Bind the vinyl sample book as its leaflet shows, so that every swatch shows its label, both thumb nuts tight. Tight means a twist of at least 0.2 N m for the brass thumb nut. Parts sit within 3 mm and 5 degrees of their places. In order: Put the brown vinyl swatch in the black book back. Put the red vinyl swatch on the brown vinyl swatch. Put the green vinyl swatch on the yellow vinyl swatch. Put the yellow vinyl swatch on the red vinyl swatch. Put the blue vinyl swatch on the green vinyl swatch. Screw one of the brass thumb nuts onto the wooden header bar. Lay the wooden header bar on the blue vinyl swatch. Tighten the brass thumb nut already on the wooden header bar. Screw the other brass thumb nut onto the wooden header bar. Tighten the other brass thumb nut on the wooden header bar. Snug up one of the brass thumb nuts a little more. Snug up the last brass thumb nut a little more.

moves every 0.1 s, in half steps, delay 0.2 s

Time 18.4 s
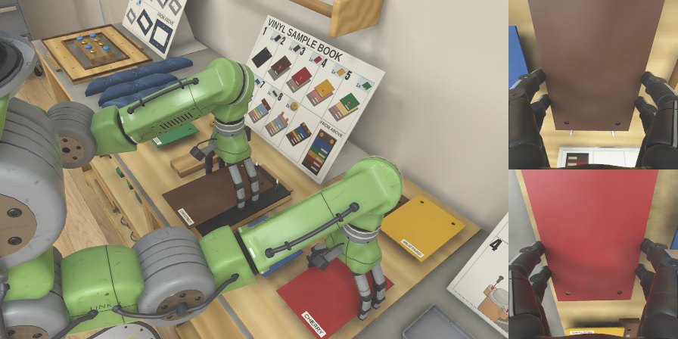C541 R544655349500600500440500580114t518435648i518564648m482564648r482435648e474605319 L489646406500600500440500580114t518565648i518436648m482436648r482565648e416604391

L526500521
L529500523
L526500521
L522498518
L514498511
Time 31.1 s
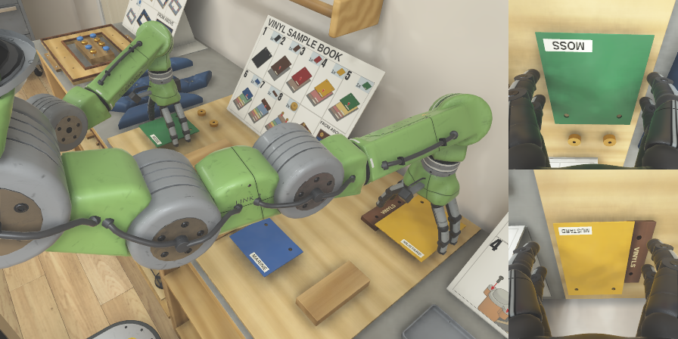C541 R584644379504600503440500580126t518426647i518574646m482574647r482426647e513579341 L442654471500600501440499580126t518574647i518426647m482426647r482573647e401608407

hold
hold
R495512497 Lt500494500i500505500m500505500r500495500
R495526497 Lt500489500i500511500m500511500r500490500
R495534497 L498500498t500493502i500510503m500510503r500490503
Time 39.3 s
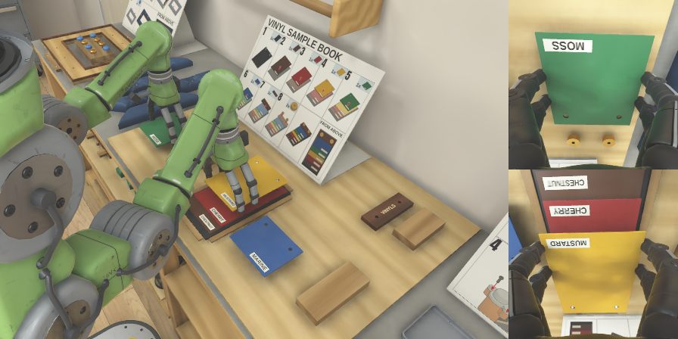C541 R489650407505600504440500580114t518434648i518564648m482564648r482435648e457609335 L441655471500600501440499580114t518565648i518436648m482436648r482565648e401609407

R500522498
R500514498
hold
Lt500478503r500461502
Rt500521503i500466502
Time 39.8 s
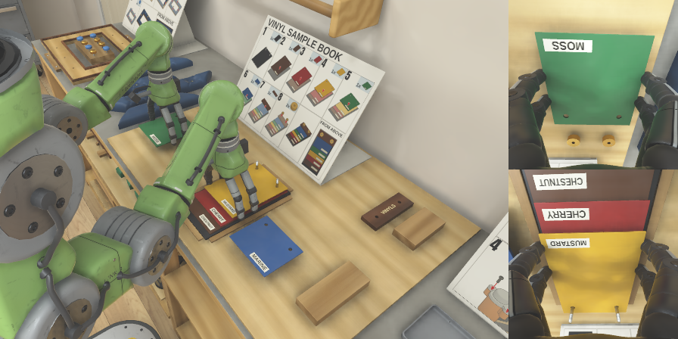C541 R489655407505600503440500580114t518434648i518564648m482564648r482435648e457611335 L441655471500600501440499580114t518565648i518436648m482436648r482565648e401609407

Rt500516503i500474503m500475503r500527503
Rt500505501i500491502m500492502r500509502
Rt500499500i500501500m500501500r500499500
Rt500499500i500501500m500501500r500499500
Rt500498500i500502500m500502500r500499500 L500496498
Rt500498500r500498500 L500480498
R500496498t500494500i500505501m500504501r500496501 L503462493
R498478498i500505500m500505500r500495500 L519456474
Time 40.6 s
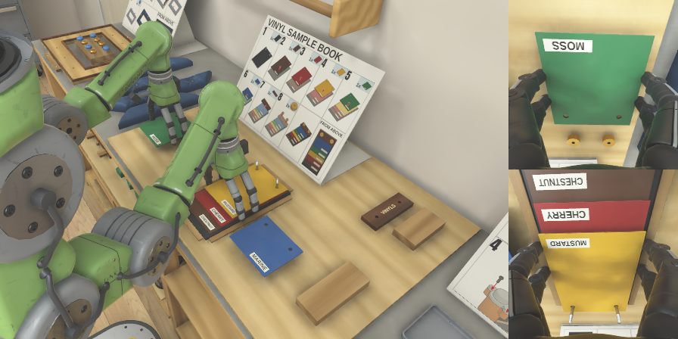C541 R489655406505600504440500580120t518431647i518567647m482567648r482432647e457611335 L441654471500600501440499580114t518565648i518436648m482436648r482565648e401608407

R499456496i500505499m500504499 L537462450
R502436491i500502499m500502498 L556476428
R510432480t500500499m500502499r500499499 L565486416
R527454452498502502500 L571492411
R546480422 L570494409
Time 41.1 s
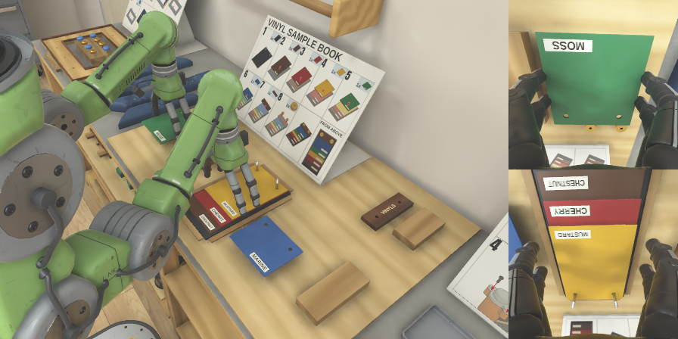C541 R489646406506600504440500580126t518426647i518573647m482572647r482427647e458606335 L450646461500600501440499580114t518565648i518436648m482436648r482565648e402603402

R558498401497500505500 L570494409
R562502397 L570494409e521498484
R562502397496500503500 L572494409e528502488
R560502397494500503500e499496474 L571494411e530498488
R558502401494500503500 L571494411e534490487
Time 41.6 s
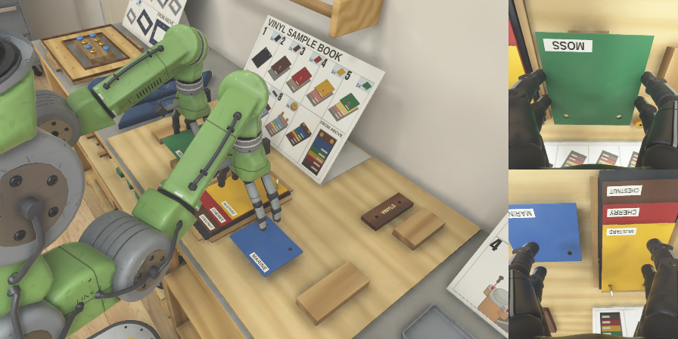C541 R502642385503600503440499580126t518426646i518574647m482574647r482426646e458604322 L469645438500600502440499580114t518565648i518436648m482436648r482565648e406602397

R555506406e501500484 L569498414e536490487
R545502426496500501500e502502487 L564502419e539492489
R529502448e505504495 L556510428e534494487
R515500473498500500500 L542512443
L529510462
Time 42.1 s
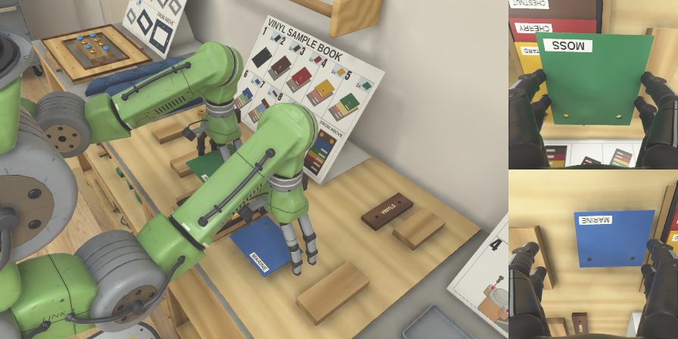C541 R515642364500600501440499580126t518426646i518574647m482574647r482426646e458605316 L485644418499600501440498580114t518565648i518436648m482436648r482565648e414600394

R498500498 L514506479
hold
Lt500478502m500538501r500460501
hold
hold
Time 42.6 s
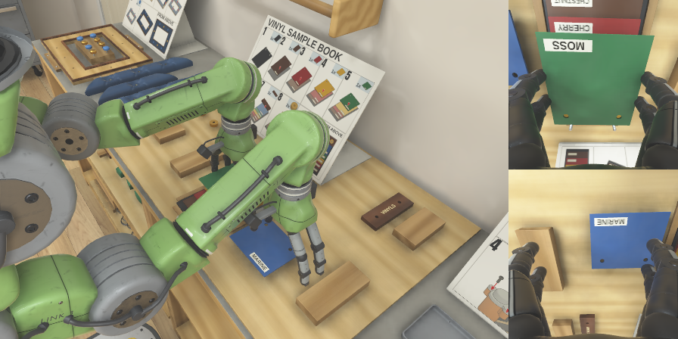C541 R517642360500600500440500580126t518426646i518574647m482574647r482426646e459605316 L492647409500600501440499580114t518565648i518436648m482436648r482565648e418599392

hold
hold
Lm500537502r500461502
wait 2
L507498507
L517498515
L526500521498498500500t500479503i500536502m500536502
L528500521
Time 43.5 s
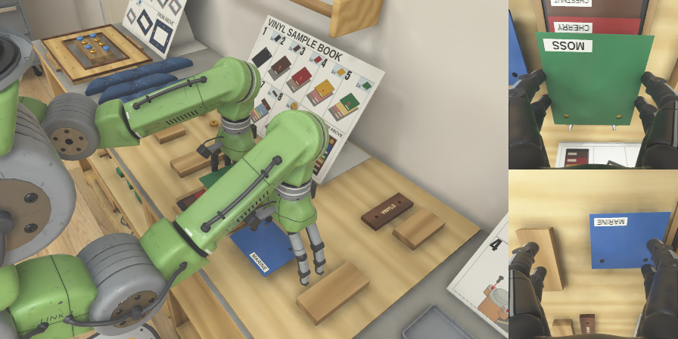C541 R517642360500600500440500580126t518426646i518574647m482574647r482426646e459605316 L492647409500600501441499580114t518565648i518436648m482436648r482565648e419599392

L526500519
L521500516500500500500
L514498511
L507498507
L500502502
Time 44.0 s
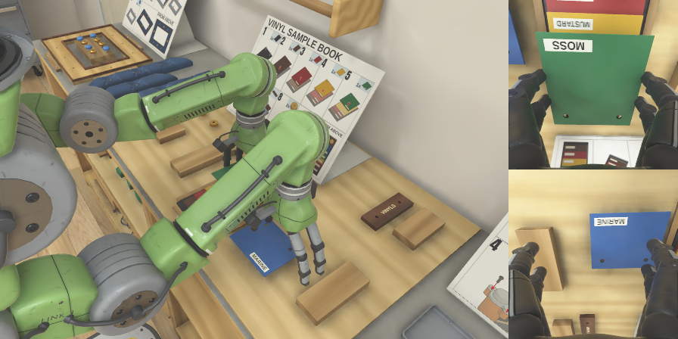C541 R517643360500600500440500580126t518426646i518574647m482574647r482426646e459605316 L499647414499600500440500580114t518566648i518436648m482436648r482565648e426597395

L498502500
L498504500
L498506500
L498508498
L498510498
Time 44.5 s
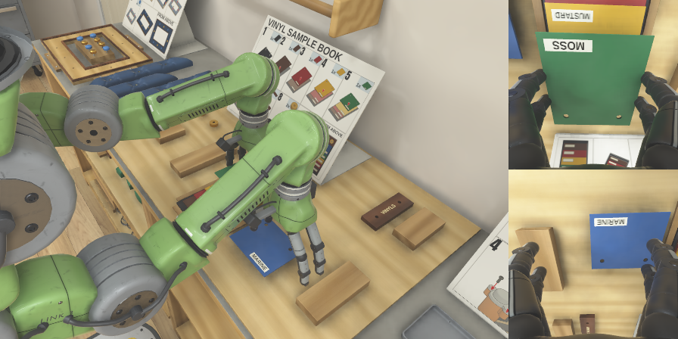C541 R517642360500600500440500580126t518426646i518574647m482574647r482426646e459605316 L501648415499600500440500580114t518566648i518436648m482436648r482565648e427598396

hold
hold
hold
hold
hold
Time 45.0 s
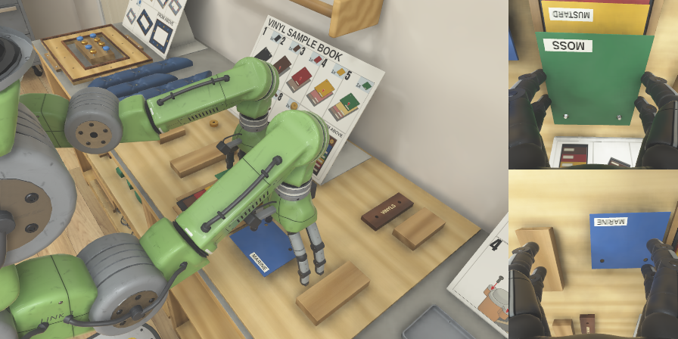C541 R517643360500600500440500580126t518426646i518574647m482574647r482426646e459605316 L501650415499600500440500580114t518566648i518436648m482436648r482565648e427599396

hold
L498498500
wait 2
L498508500
L498520498
L498524498
L498522498
L498512500
hold
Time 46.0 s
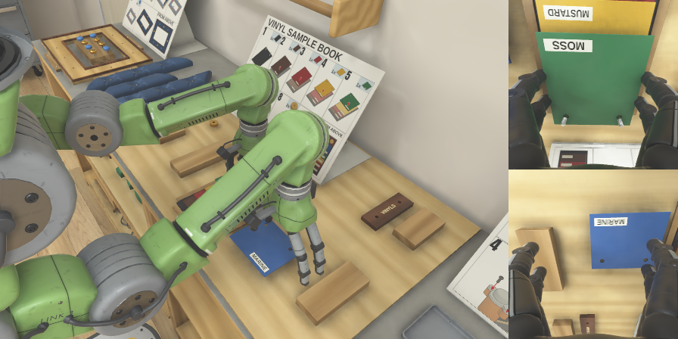C541 R517643360500600500440500580126t518426646i518574647m482574647r482426646e459605316 L501654415499600500440500580114t518566648i518436648m482436648r482565648e427601396

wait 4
Lt500490502i500518503m500519503r500480503
R496500503 Lt500501500i500500501m500500501r500500501
R487504515 Li500499500m500499500r500501500
R475510529 Lt500501500i500499500m500499500r500501500
R466518543 Lt500501500i500499500m500499500r500501500
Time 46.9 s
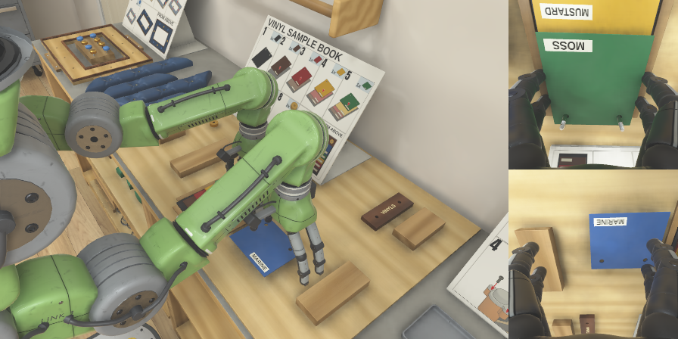C541 R516643361500600500440500580126t518426646i518574647m482574647r482426646e459605316 L501655415499600500440500580117t518567647i518434648m482434648r482567648e427601396

R461524550 L498496500t500502500i500498500m500498500r500502500
R469530541 L498480500t500506500i500495500m500495500r500504500
R482536522 L498458500i500495499m500495499r500504499
R491536508 L496440503500494500500t500503499i500496499m500496499r500503499
R496532501 L492434510500484502500r500502499
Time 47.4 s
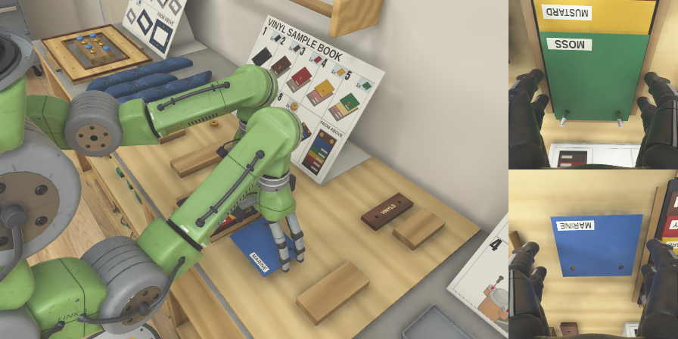C541 R509650371500600499440500580126t518426646i518574647m482574647r482426646e458611318 L500651416500600500440500580126t518573647i518428648m482428648r482572647e427599396

R498518498 L482454532500454502500
Re497478496 L470478557500424500500
L463496572500404500500i500499500m500499500r500501500
R498500500 L462498577500398500500
L462502577500398500500
